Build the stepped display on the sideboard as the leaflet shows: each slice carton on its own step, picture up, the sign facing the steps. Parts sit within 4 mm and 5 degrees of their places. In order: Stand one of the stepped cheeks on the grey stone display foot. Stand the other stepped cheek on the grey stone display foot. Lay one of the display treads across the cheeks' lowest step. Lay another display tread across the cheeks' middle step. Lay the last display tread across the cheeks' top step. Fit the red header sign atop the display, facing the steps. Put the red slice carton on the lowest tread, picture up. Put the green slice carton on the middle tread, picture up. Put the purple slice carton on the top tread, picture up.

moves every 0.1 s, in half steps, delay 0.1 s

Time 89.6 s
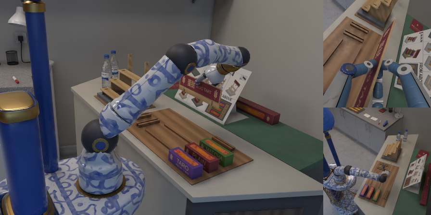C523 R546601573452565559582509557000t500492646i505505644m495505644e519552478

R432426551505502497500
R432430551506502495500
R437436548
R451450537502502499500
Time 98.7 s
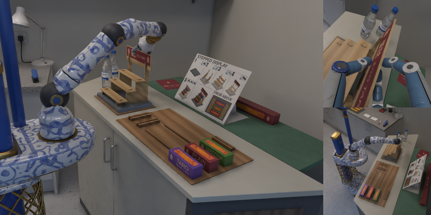C523 R474598676454564561582504557024t500478646i516511646m485510646e456555570

Rt500499500i503501500
Ri502500500
R502498501m499500500
hold
hold
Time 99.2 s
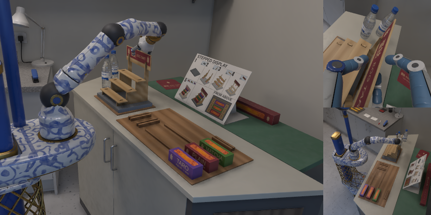C523 R474598676454564561582504557037t500473647i523513646m477514647e456555570

hold
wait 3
R500482500t500495500i505503500m495503500
R500462500501500498500t500489500i510506500m490506500
R500448500504500493500t500484500i514508500m486508500
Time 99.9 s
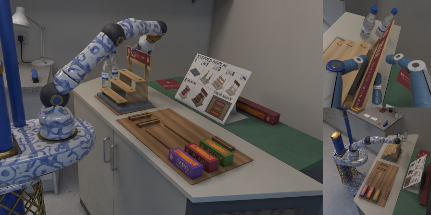C523 R474596676454564561582504557042t500470647i525514647m475515647e456555571

R498444499510500486500t500482500i516509500m484509500
R498446499514500481500i512507500m488507500
R497450495515500479500
R500454485512500481500
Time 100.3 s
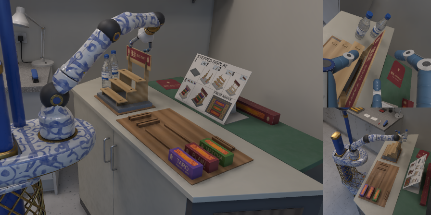C523 R474585677461564566582491557080t500452647i541524647m459524647e452551569

R504458468512500483500
R512476435507500490500
R516494405
R521508389500500500500
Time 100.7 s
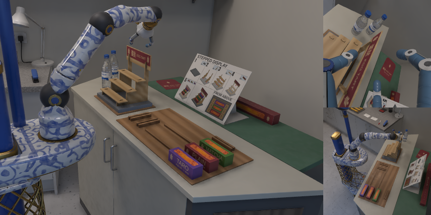C523 R476578667468563571580479555083t500450647i543525647m457525647e447543560

R520514387498500499500
R520516387498500499500
R520516387498500499500
R522518387499500498500
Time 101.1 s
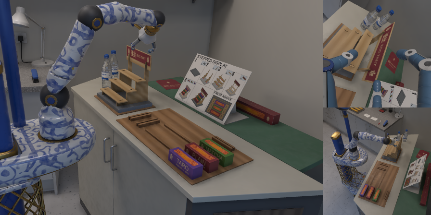C523 R480581644469562572581478554083t500450647i543525647m457525647e439536546

R524520388
R524520388498500499500
R523522390498500499500
R525522391
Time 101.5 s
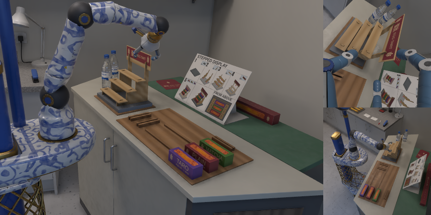C523 R486584621471562573581476553083t500450647i543525647m457525647e433533539

R526526393498498499500
R531530392497498497500
R532532395496496493500
R533536397491488487500e524512468
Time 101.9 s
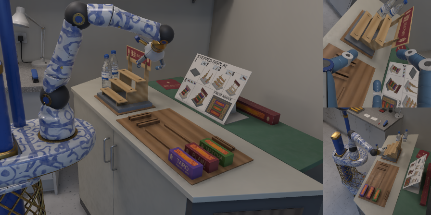C523 R491590599472563572580474553083t500450647i543525647m457525647e431533534

R539542399486480479500
R544542405481476473500
R545542407479476473500
R547544408480476475500
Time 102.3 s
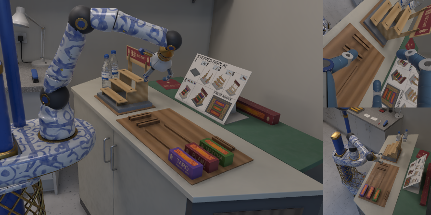C523 R500598578474573563567468566083t500450647i543525647m457525647e436535528

R551544409480476475500
R555546410479476473500
R554546412479478473500
R554548412478478475500
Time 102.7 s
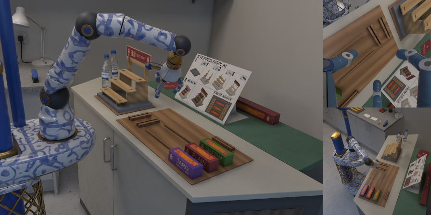C523 R511608559479585549548466581083t500450647i543525647m457525647e443539524

R556548412478476475500
R558548413478476475500
R555548414479478473500
R555548414479478473500
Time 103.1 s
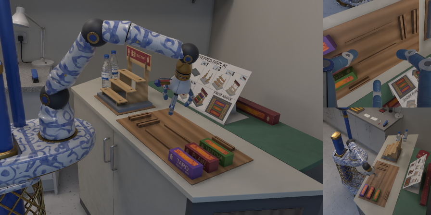C523 R522618541488593535528470591083t500450647i543525647m457525647e449544520

R555550414479478473500
R557552417479478473500
R557552417479478473500
R554554420481478473500e513524471
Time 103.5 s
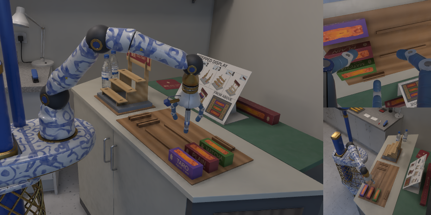C523 R534629523501598522507478597083t500450647i543525647m457525647e453549516

R550554432483480474500e513524471
R538556457487488481500
R527554485493494489500
R518550501
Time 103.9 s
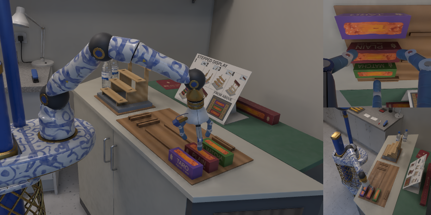C523 R544641512513598513493487599083t500450647i543525647m457525647e457554510

R513540504
R507524504
hold
hold
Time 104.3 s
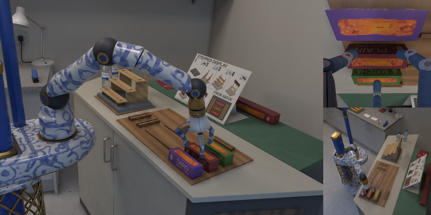C523 R546647513515598513492488599083t500450647i543525647m457525647e460558510

hold
R502512501
R503526503
R503536503
R502536501499502498500
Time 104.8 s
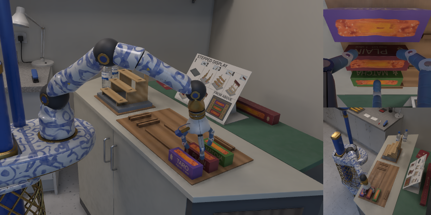C523 R546649513515598513492488599083t500450647i543525647m457525647e461559510

R500532500
R500526500500500500500
R500514500
hold
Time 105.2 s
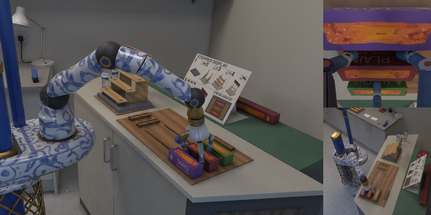C523 R547657513515598512493489599083t500450647i543525647m457525647e463561509

R498500501
hold
R500500500
Rt500510500i491495500m509495500
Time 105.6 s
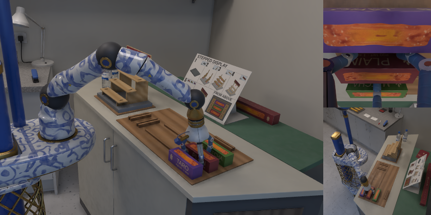C523 R546658513515598513492488599083t500450647i543525647m457525647e463561509

hold
hold
Rt500504500
Rt500505500i497498500m505497500
Rt500506499i496498500m507496499
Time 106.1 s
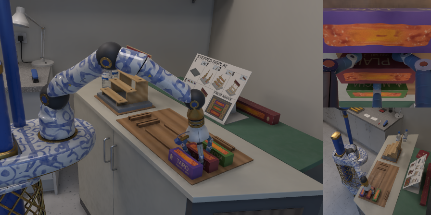C523 R546658513515598513492488599067t500459647i536520647m463521647e463561509

Rt500506498i495498499m509494498
Ri494499499m511493497
Rm512492497
Rt500502499i495501499m513491496
hold
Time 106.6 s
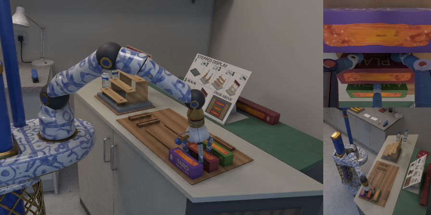C523 R546658513515598513492488599063t500462646i534519647m465521647e463561509

hold
hold
R500484500
R500468500
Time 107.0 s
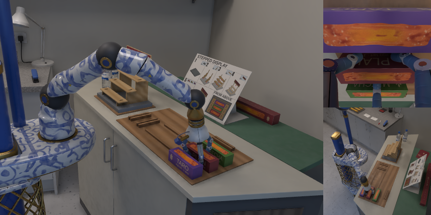C523 R546658513515598513492488599063t500461646i534518646m465520646e463561509

R500450500
R498440506
R488438532
R473440561
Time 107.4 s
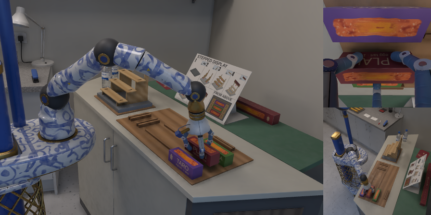C523 R547649513515598513492489599063t500461646i534518646m465520646e460558510

R464444583
R459448592500500500500
R459454594500500500500
R458458596
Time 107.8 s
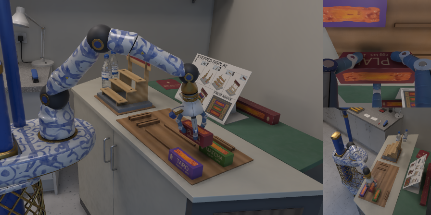C523 R540637528516598512493489599063t500461646i534518646m465520646e453547518

R456458597500500500500
R456460597498500499500
R456462597
R456464597
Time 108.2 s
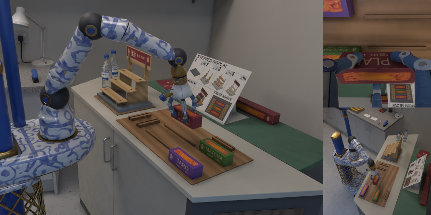C523 R530628548517598511493490599063t500461646i534518646m465520646e444539528

R454466597500498500500
R450470596498498499500
R448474597
R446478596
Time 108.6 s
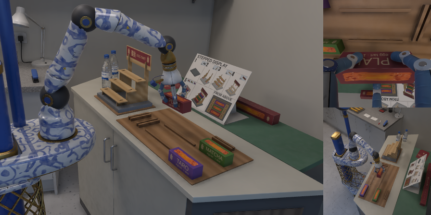C523 R520621568518598509492492599063t500461646i534518646m465520646e436534536

R441480593
R437478590500500500500
R434472587
R431470583
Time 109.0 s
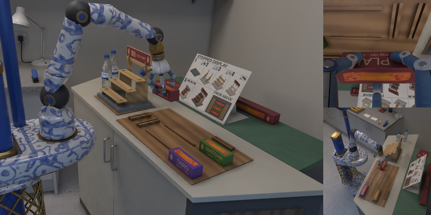C523 R508617587518598508492493599063t500461646i534518646m465520646e429532542

R428470580501500502500
R424474577
R421484574501500502500
R417492575501500502500
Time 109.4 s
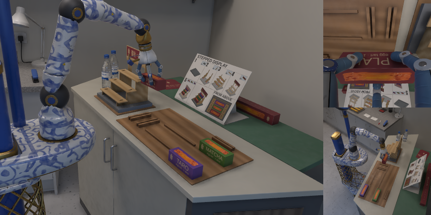C523 R493611604518598508493493600063t500461646i534518646m465520646e422530546

R414504570
R413516568501500502500
R414524564503500503500
R416530562
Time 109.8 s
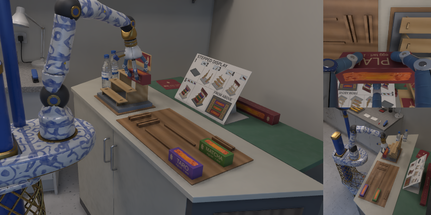C523 R474612618517598508493493600063t500461646i534518646m465520646e418530549

R414536562501500502500
R415542560501500504500e522508523
R416544558
R418546557503500503500
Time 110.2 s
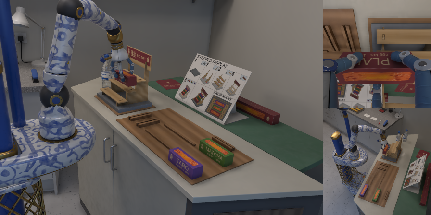C523 R456619631516598508494493600063t500461646i534518646m465520646e420531553

R418550557
R424554552
R441550543
R457546533
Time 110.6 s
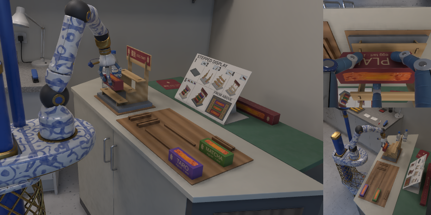C523 R440630642516598508494492600063t500461646i534518646m465520646e424534563

R482538519
R498532512
R506528506
R507524504
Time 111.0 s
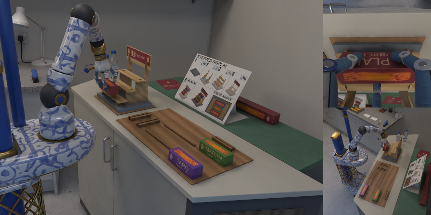C523 R434639647516598508494492600063t500461646i534518646m465520646e427537570

R504514501
R502506501
hold
hold
